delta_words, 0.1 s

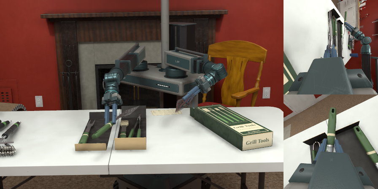R -154 560 1647, -1 67 -74, -87 35 33, 27. L 206 515 1855, -78 48 -40, -51 -86 -4, 2. Camera 663, -1 25 97, 100 2 0

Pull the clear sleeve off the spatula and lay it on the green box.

R left 19 down 1 away 28 tipaway 1 ccw 6 tipleft 6 close 27 L right 52 up 1 near 22 tipaway 2 ccw 10 tipleft 1 open 2
